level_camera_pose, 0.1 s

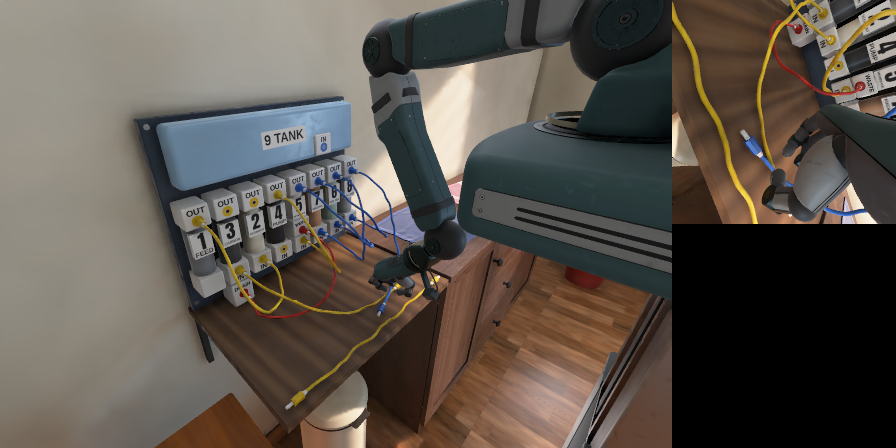R 127 498 609, 19 94 30, -89 4 45, 10, tips 18 29 106, 18 65 108, 6 43 75. Camera 550, -1 45 89, 100 2 0
R532625402519594530411504545010t500500500i500500500m500500500

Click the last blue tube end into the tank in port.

R531628401516595529412500548011m500501501
